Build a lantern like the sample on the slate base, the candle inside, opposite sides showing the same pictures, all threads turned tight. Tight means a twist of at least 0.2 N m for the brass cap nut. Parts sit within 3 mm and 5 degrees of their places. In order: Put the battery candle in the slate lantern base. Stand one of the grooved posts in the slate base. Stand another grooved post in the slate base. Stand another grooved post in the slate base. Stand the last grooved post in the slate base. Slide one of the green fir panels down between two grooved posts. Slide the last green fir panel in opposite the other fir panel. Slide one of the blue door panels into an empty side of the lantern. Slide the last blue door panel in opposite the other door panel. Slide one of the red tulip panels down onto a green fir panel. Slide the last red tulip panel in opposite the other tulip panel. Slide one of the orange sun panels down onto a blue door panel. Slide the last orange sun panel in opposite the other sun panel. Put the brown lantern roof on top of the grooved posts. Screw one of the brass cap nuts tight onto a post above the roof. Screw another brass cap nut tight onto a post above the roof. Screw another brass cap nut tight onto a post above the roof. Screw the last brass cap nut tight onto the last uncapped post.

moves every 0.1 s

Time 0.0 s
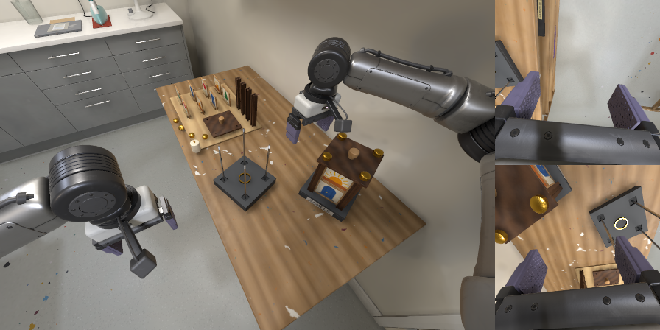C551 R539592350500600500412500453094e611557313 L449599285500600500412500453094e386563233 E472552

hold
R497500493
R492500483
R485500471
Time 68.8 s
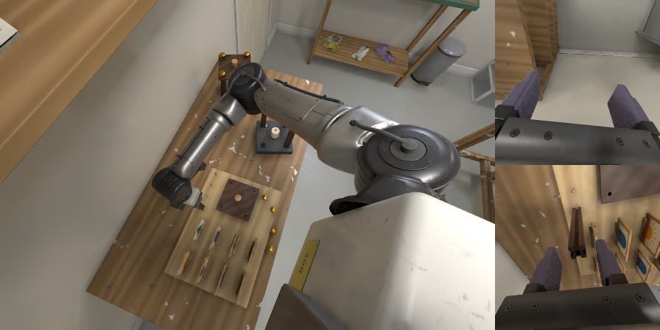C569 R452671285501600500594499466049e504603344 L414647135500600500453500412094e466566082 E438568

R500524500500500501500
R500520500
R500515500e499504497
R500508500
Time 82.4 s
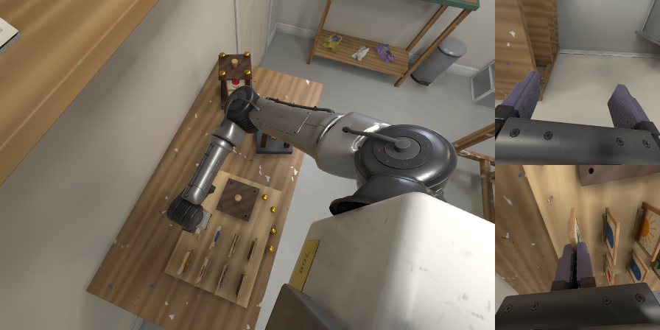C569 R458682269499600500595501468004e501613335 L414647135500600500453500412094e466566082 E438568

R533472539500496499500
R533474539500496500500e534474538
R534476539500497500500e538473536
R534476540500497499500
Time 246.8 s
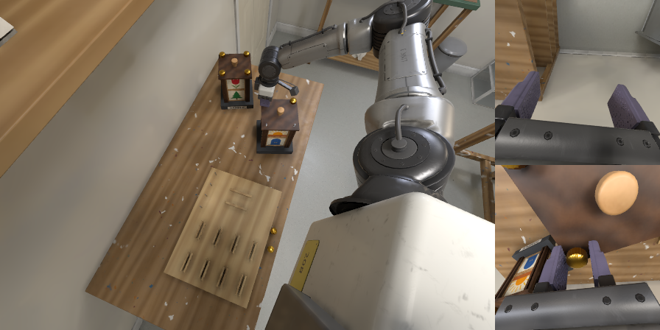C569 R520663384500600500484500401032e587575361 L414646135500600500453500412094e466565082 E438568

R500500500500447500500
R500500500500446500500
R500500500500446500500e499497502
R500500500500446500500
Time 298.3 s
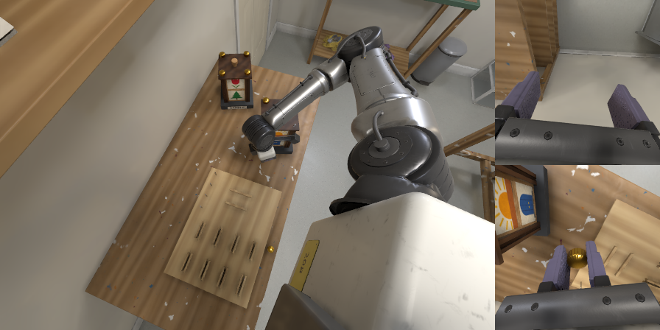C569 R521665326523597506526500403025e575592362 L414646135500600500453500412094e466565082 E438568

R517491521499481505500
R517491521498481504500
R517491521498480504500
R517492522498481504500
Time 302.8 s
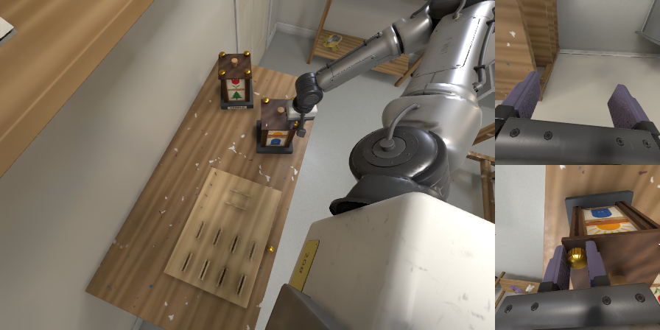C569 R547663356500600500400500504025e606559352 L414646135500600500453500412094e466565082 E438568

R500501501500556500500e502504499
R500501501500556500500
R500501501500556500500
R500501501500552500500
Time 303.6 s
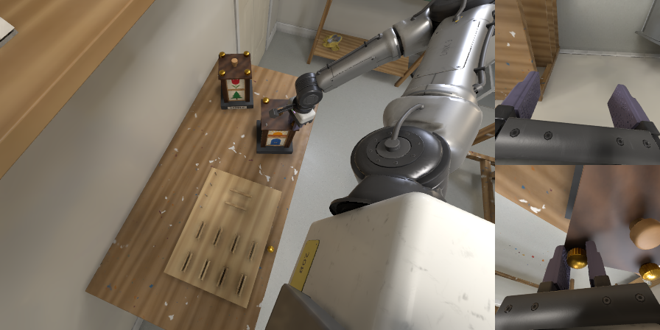C569 R547663356500600500457500590025e607561352 L414646135500600500453500412094e466565082 E438568

R500501501500503500510
R500501501500500500507
R500501501500480500500
R500501501500457500500
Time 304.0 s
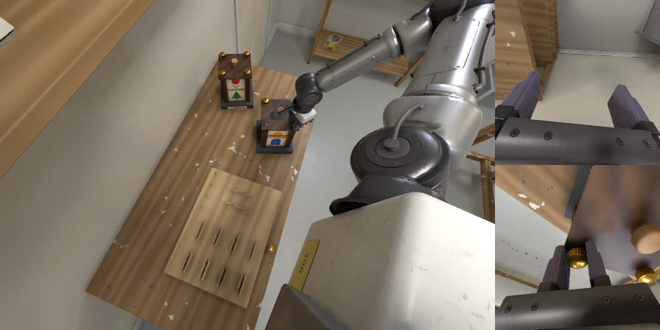C569 R547663356500600500443500582030e606560352 L414646135500600500453500412094e466565082 E438568

R500501501500445500500e500502500
R500500500500442500500
R500500499500441500500
R500500500500442500500
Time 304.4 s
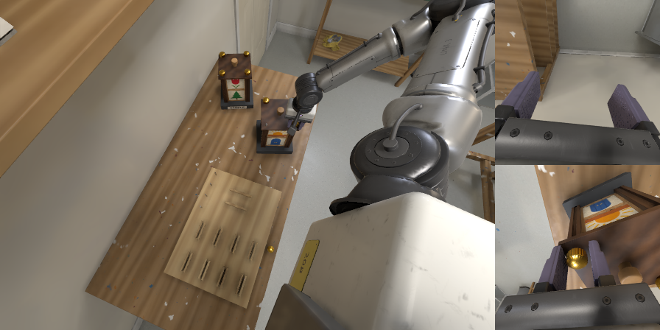C569 R547663356500600500401500513032e606560352 L414646135500600500453500412094e466565082 E438568

R500500500500442500500
R500499500500442500500
R500500500500442500500
R500500500500442500500
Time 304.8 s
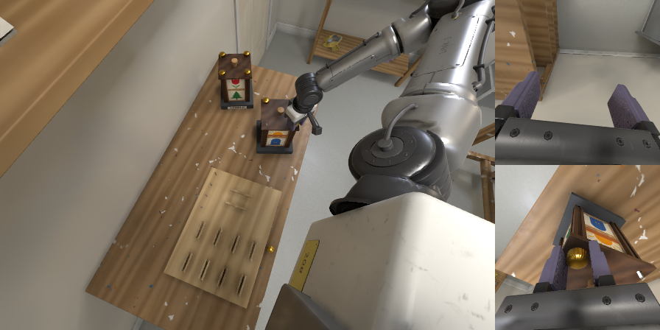C569 R547663356500600500423500436032e605559352 L414646135500600500453500412094e466565082 E438568

R500500500500442500500
R500500500500442500500e501499500
R500500500500442500500
R500500500500442500500
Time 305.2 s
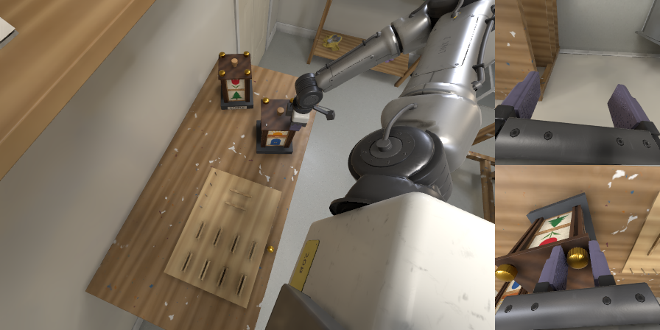C569 R547663356500600500496500400032e605559353 L414646135500600500453500412094e466565082 E438568

R500500500500442500500
R500500500500442500500
R500500500500442500500
R500500500500442500500e500500500
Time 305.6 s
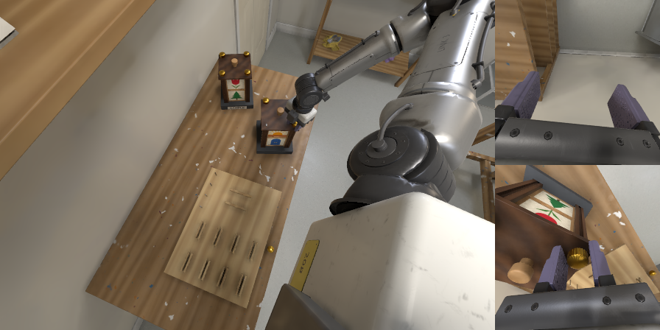C569 R547663356500600500571500429032e604558353 L414646135500600500453500412094e466565082 E438568

R500500500500442500500
R500500500500442500500
R500499500500442500500
R500500500500442500500
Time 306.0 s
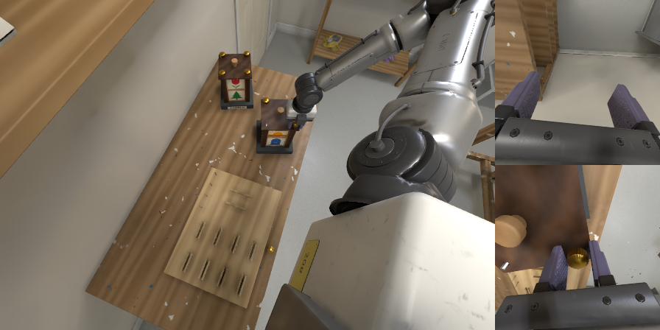C569 R547663356500600500600500494032e603557353 L414646135500600500453500412094e466565082 E438568

R500500500500442501500
R500500500500445501468
R500500500500462500500e500501500
R500500500500486500500
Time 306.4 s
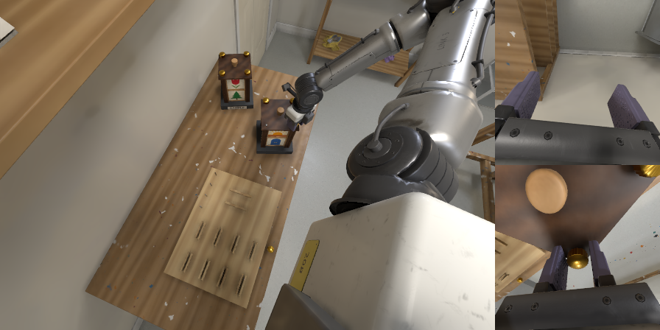C569 R547663356500600500577500563032e603557354 L414646135500600500453500412094e466565082 E438568

R500500500500519500500
R501500500500544500500
R500500500500556500500
R500500500500559500500
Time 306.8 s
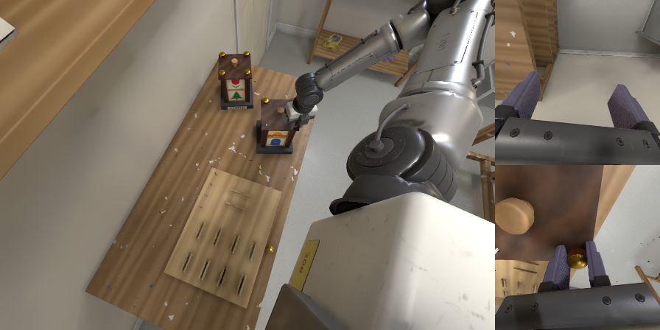C569 R547663356500600500598500519025e603557353 L414646135500600500453500412094e466565082 E438568

R500500500500559500500
R500500500500559500500e503505498
R499500500500559500500
R499500500500559500500
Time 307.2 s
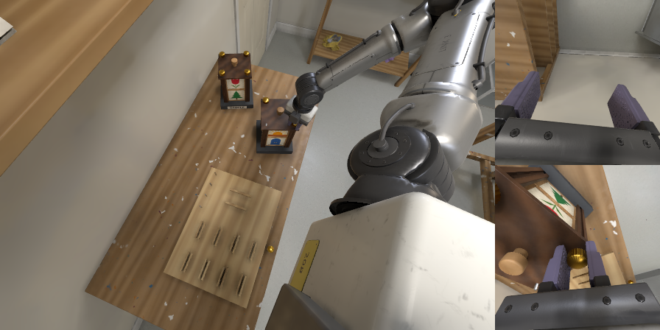C569 R547663356500600500573500431025e604558353 L414646135500600500453500412094e466565082 E438568

R499500500500558500500
R499500500500558500500
R499500500500559500500
R499500500500559500500
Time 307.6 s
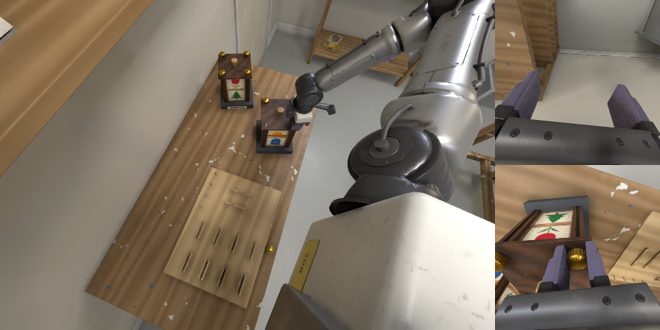C569 R547663356500600500498500400025e605558353 L414646135500600500453500412094e466565082 E438568

R499500500500559500500
R499500500500559500500e502504499
R499500501500558500500
R499500501500558501500
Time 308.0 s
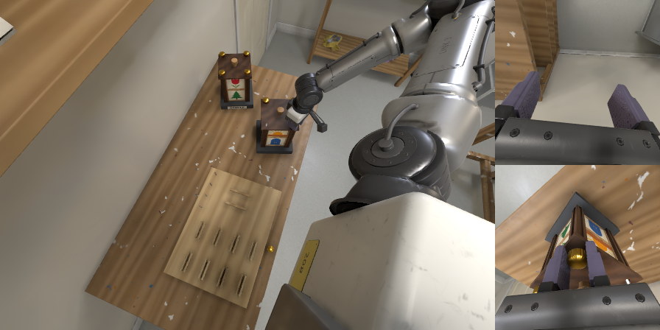C569 R547663356500600500431501427025e605559352 L414646135500600500453500412094e466565082 E438568

R499500501500558500500
R499500501500559500500
R499500501500559500500
R499500501500559500500e503502499
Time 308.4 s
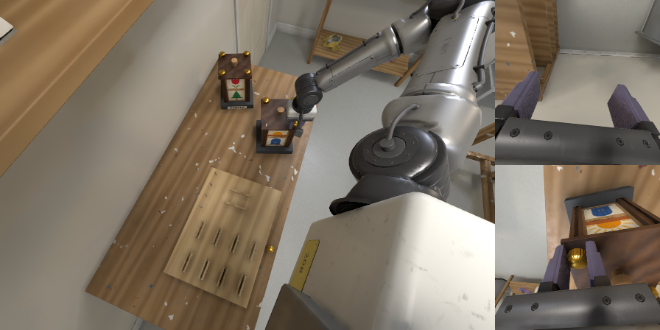C569 R547663356501600500401501513025e605560352 L414646135500600500453500412094e466565082 E438568

R500500501500559500500
R500500501500558500500
R500500501500559500500
R500500501500555500500
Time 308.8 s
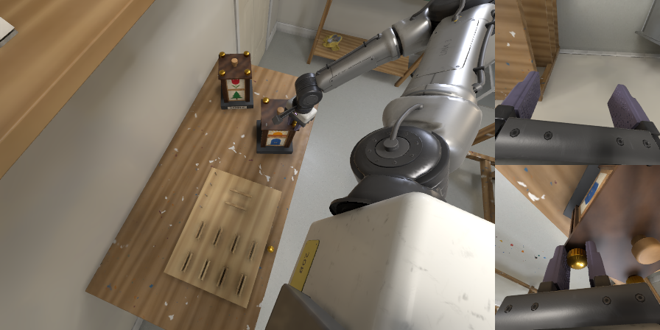C569 R547663356500600500443501582025e606560352 L414646135500600500453500412094e466565082 E438568

R500500501500536500500
hold
hold
hold
R500500501500502500510
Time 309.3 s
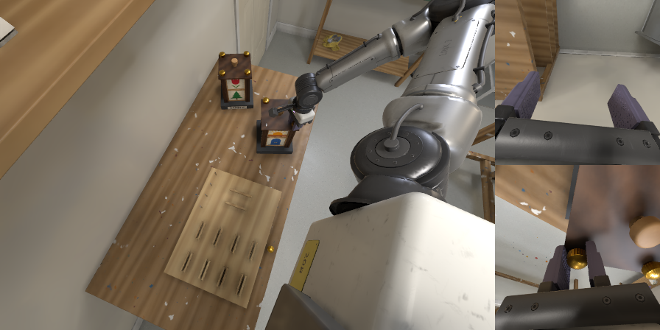C569 R547663356500600499461501592025e606561352 L414646135500600500453500412094e466565082 E438568

R500500501500500500507
R500500501501482500500e502502499
R500500501501460500500
R500500501500448500500
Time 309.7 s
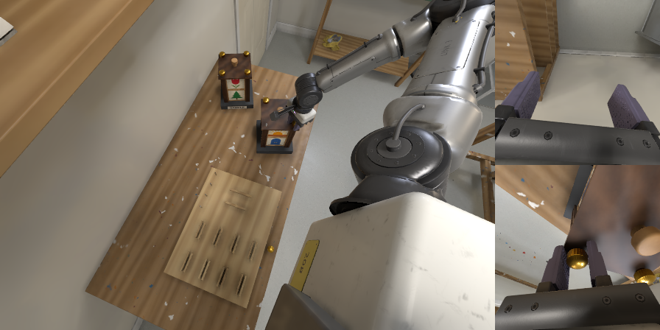C569 R547663356500600500448500585027e607561352 L414646135500600500453500412094e466565082 E438568

R500500500500446500500
R500500499500446500500
R500500499500446500500
R500500500500446500500
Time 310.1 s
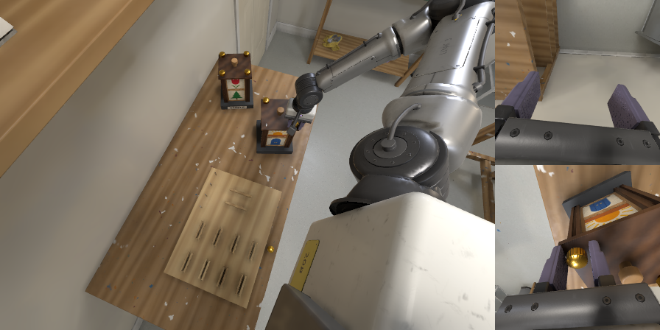C569 R547663356500600500401500515032e606560352 L414646135500600500453500412094e466565082 E438568

R500500500500446500500e500500500
R500500500500447500500
R500500500500447500500
R500500500500446500500
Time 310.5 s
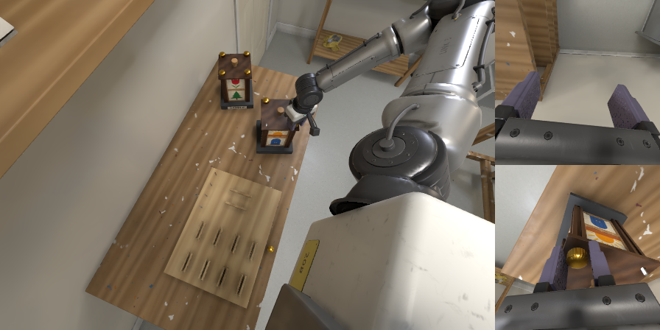C569 R547663356500600500413500451032e605559352 L414646135500600500453500412094e466565082 E438568

R500500500500446500500
R500500500500446500500
R500500500500446500500
R500500500501447500500e500500500
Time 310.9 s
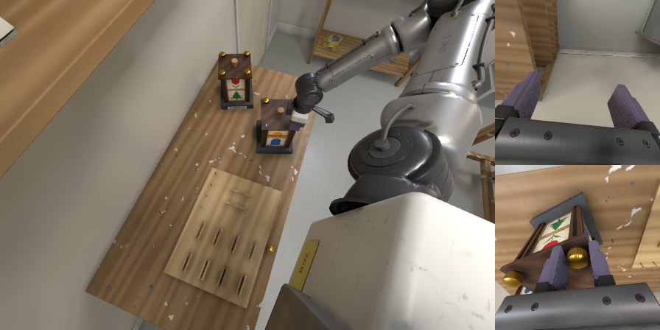C569 R547663356499600500481500402032e604558353 L414646135500600500453500412094e466565082 E438568

R500500500501447500500
R500500500500446500500
R500500500500446499500
R500500500500446500500
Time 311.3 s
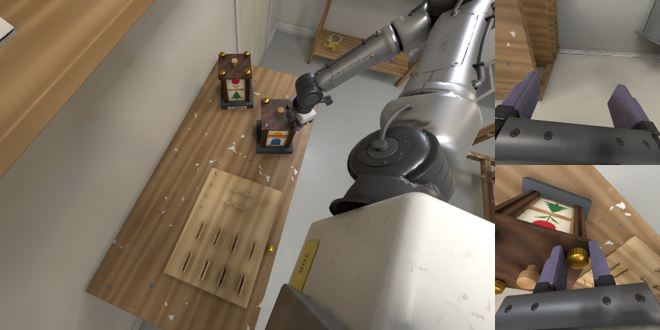C569 R547663356500600500546500411032e604558353 L414646135500600500453500412094e466565082 E438568

R500500500500446500500
R500500500500446500500e501499500
R500500500500447500500
R500500500500447500500
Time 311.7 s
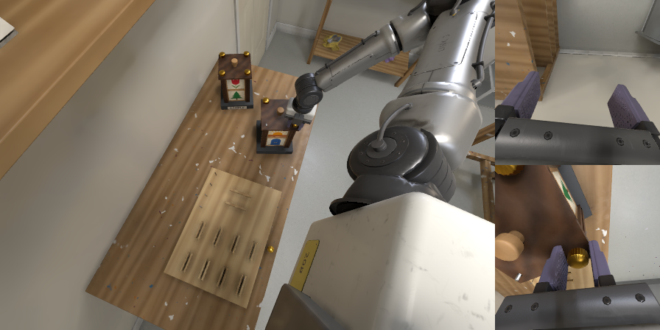C569 R547663356500600500595500469032e604558353 L414646135500600500453500412094e466565082 E438568

R500500500500449500468
R500500500500465500500
R500500500500487500500
R500500500500518500500
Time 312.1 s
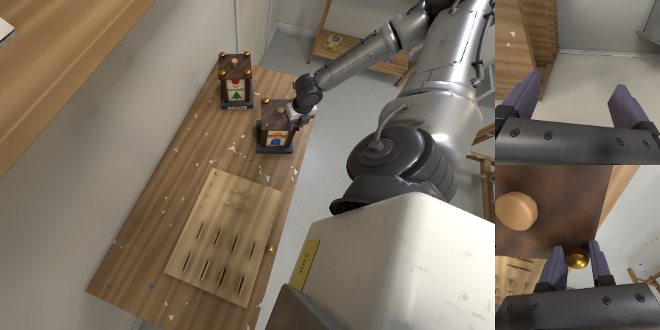C569 R547663356500600500596500527032e603557354 L414646135500600500453500412094e466565082 E438568

R500500500500544500500
R500500500500556500500e504503498
R500500500500559500500
R499500500500559500500
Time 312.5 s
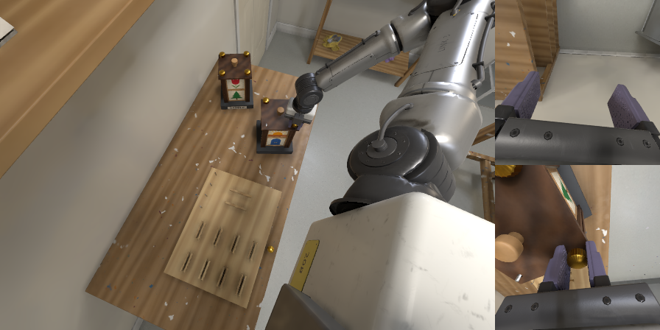C569 R547663356500600500591500458025e604558353 L414646135500600500453500412094e466565082 E438568

R499500500500558500500
R499500500500558500500
R499500500500559500500
R499500500500559500500
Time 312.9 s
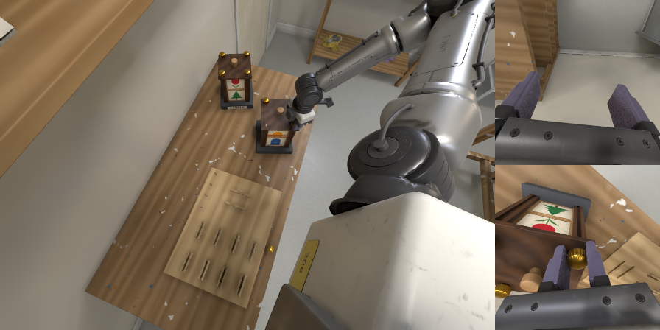C569 R547663356500600500539500408025e604558353 L414646135500600500453500412094e466565082 E438568

R499500500500559500500
R499500500500559500500e504505498
R499500500500559500500
R499500500500559500500
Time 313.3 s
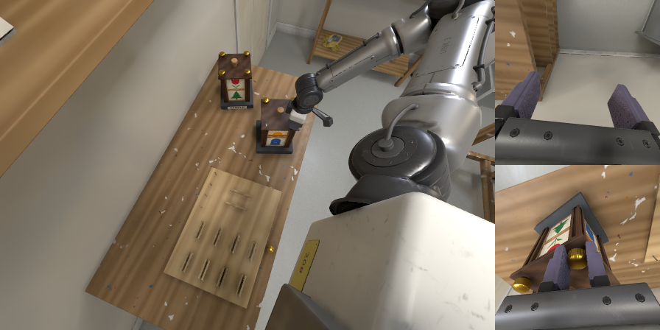C569 R547663356500600500448500414025e605559352 L414646135500600500453500412094e466565082 E438568

R499500501500559500500
R499500501500558500500
R499500501500559500500
R499500501500559500500
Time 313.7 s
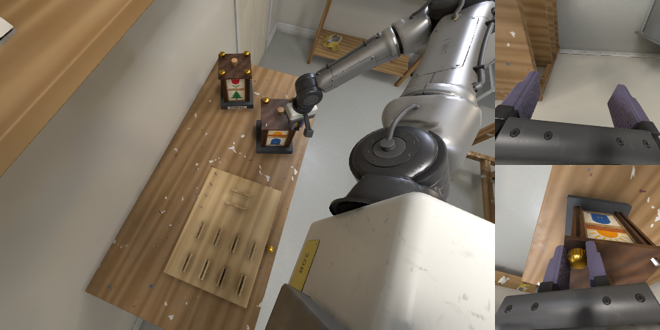C569 R547663356500600500402500481025e606560352 L414646135500600500453500412094e466565082 E438568

R500500501500559500500
R500500501500558500500
R500500501500558500500e504504498
R500500501500559500500
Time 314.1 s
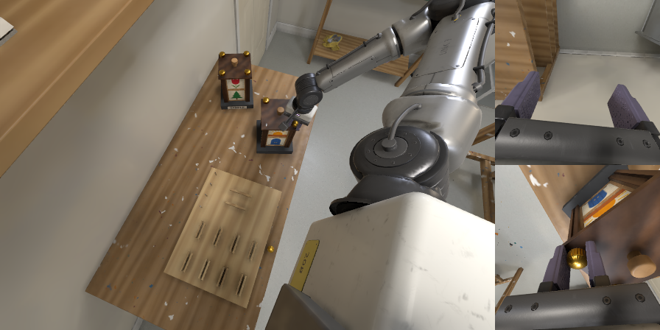C569 R547663356500600500420500560025e606560352 L414646135500600500453500412094e466565082 E438568

R500500501500555500500
R500500501500535500500
R500500500500514500500
hold
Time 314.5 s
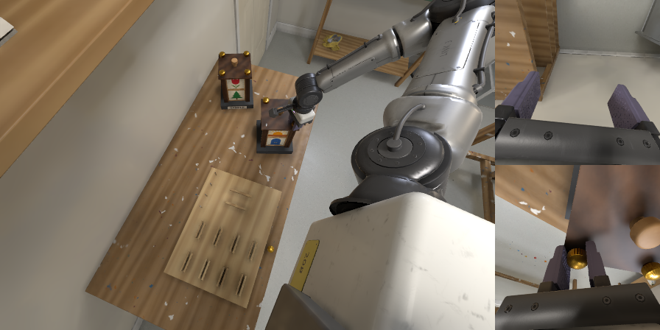C569 R547663356500600500460500592025e607561352 L414646135500600500453500412094e466565082 E438568

hold
R500500500500502500510
R500500500500500500507
R500500500500480500500
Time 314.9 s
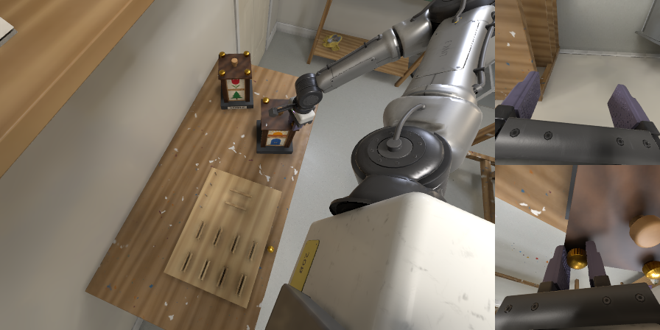C569 R547663356500600500463500593025e607561352 L414646135500600500453500412094e466565082 E438568

R500500500500456500500
R500500500500444500500
R500500500500441500500
R500499500500441500500
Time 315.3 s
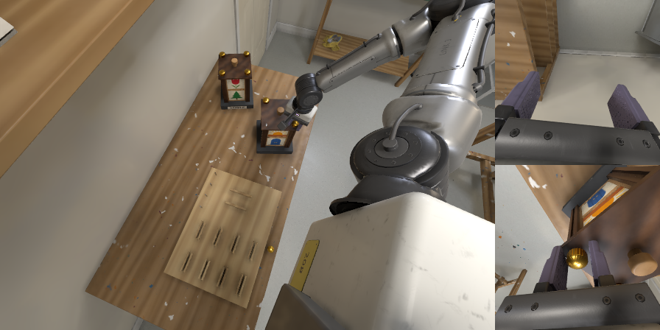C569 R547663356500600500411500546032e606560352 L414646135500600500453500412094e466565082 E438568

R500500500500441500500
R500500500500442500500e499502500
R500500501500442500500
R500500500500441500500
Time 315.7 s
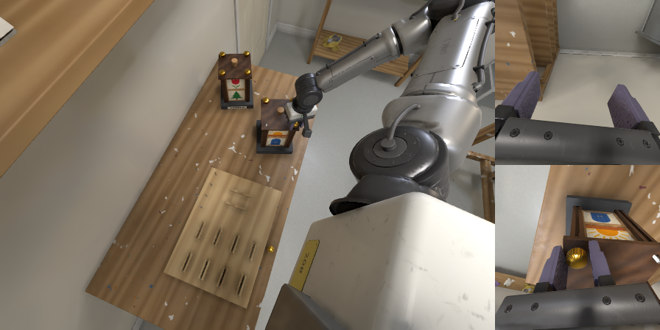C569 R547663356500600500406500465032e606560352 L414646135500600500453500412094e466565082 E438568

R500500500500441500500
R499500500500441500500
R500500500500441500500
R500500500500442500500
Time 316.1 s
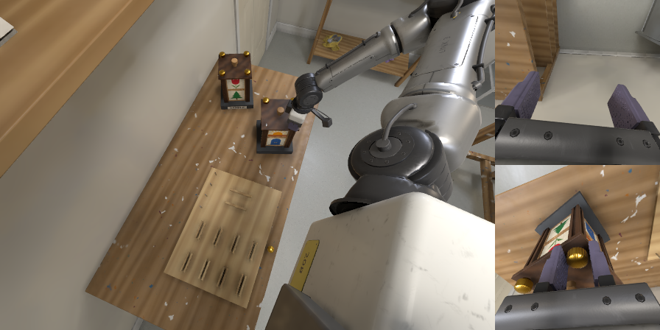C569 R547663356500600500464500407032e605559353 L414646135500600500453500412094e466565082 E438568

R500500500500442500500e501499500
R500500500500441500500
R500500500500441500500
R500500500500441500500
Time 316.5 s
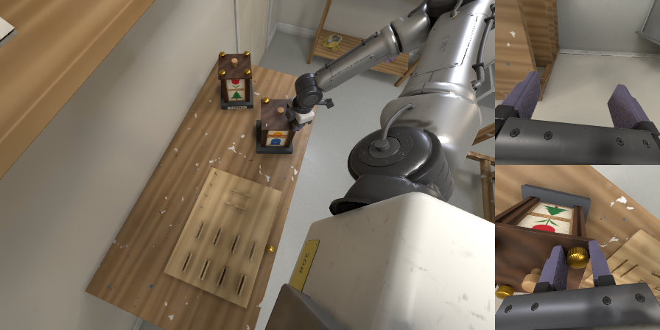C569 R547663356500600500535500406032e604559353 L414646135500600500453500412094e466565082 E438568

R500500500500441500500
R500500500500441500500
R500500500500441501500
R500500500500442501500e502500499
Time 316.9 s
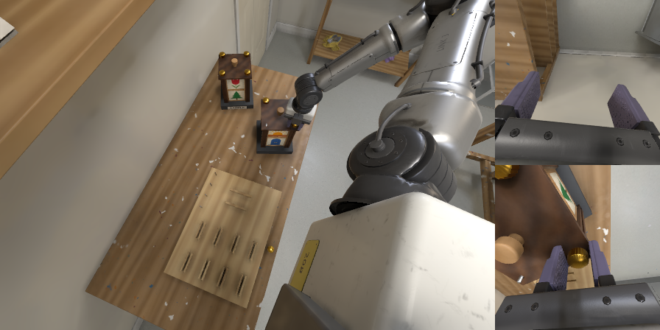C569 R547663356500600499597500474032e603558353 L414646135500600500453500412094e466565082 E438568

R500500500500446500468
R500500500501463500500
R500500500500486500500
R500500500500518500500
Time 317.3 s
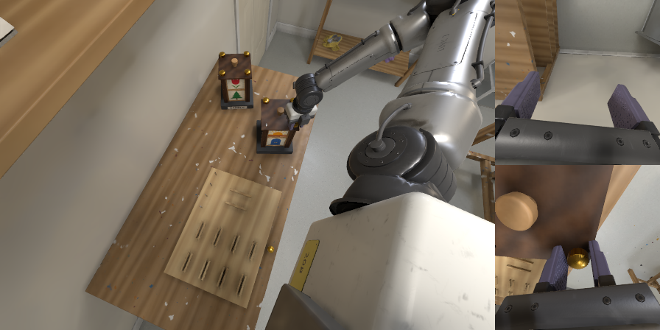C569 R547663356500600500596500526032e603558353 L414646135500600500453500412094e466565082 E438568

R500500500500543500500
R500500500500556500500
R500500500500559500500
R499500500500559500500
